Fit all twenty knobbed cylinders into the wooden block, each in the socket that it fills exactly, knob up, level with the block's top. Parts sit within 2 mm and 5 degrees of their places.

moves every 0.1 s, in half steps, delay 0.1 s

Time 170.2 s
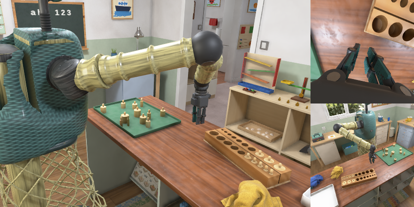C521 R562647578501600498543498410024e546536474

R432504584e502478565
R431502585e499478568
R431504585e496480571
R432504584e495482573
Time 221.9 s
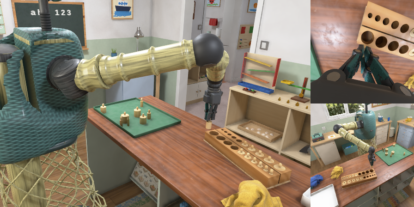C521 R582643575499600500543501410005e546537474

R598506455e497512470
R598506455e498514475
R595508458e500516479
R587512462
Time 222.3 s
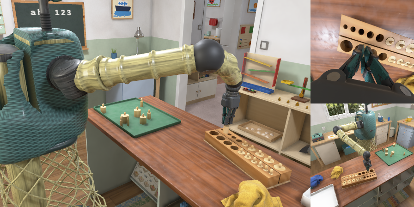C521 R604643564499600500543501410005e547542472

R570516468
R551522478
R532526491
R514528499
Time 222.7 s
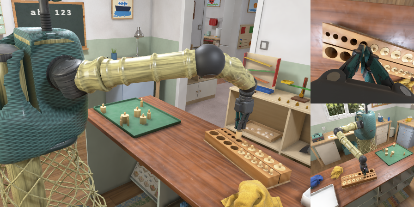C521 R618648557499600500543500410005e549547474

R503522503500500500500
hold
hold
hold
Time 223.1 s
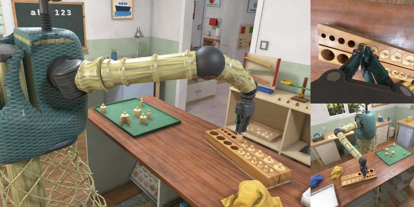C521 R618650557500600500543500410005e549548474

hold
R503504503
R503506503
R500508503
R500510503
R502512501
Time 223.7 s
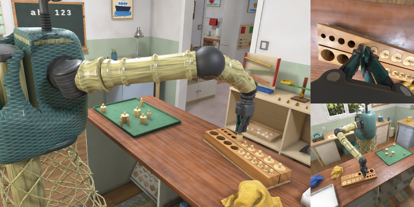C521 R619651557500600500543500410005e549548475

R502512501
R502510501
R502510501
R500512503
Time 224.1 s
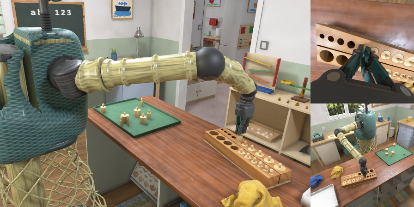C521 R619653557500600501543501410005e549549475

R500514503
R502514501
R503512503
R503512503
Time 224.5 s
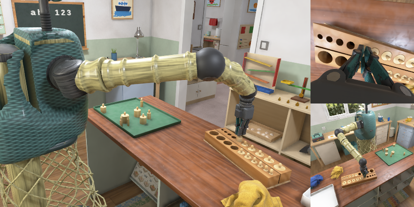C521 R619655557500600500543501410005e549550476

R500512503
R500514503
R502514501
R502514501
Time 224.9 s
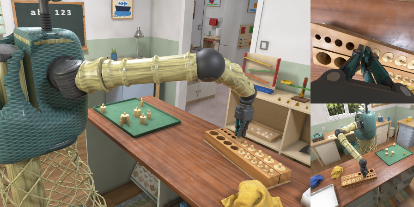C521 R619657557500600500543500410005e550551476

R502514501
R500514503
R500514503500500500500
R503514503
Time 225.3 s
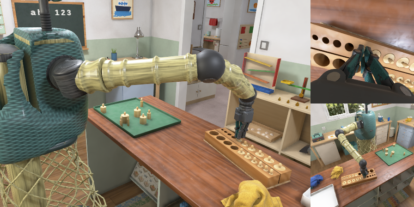C521 R619660557500600500543500410005e550552477

R503514503
R502512504
R500518503
R502520501
